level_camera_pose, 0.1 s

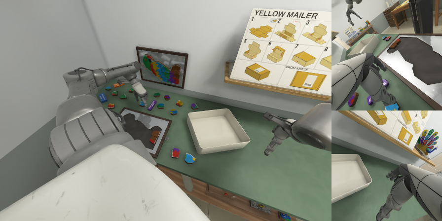R 404 415 225, 0 100 0, 77 0 64, 104, tips 9 -10 133, 25 112 135, 7 113 135, -11 113 131. L -180 610 637, -2 100 -5, -76 2 65, 54, tips 11 -3 134, 16 -99 136, 7 -47 80, -11 -43 71. Base. Head 50 47. Camera 688, 0 73 68, 100 0 0
R601604306500600500577500564104t500500500i500500500m500500500r500500500 L455652409498600495424502565054t500500500i500500500m500500500r500500500 B500500500 E500500

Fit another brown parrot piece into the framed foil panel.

L437653405496600497432500574054
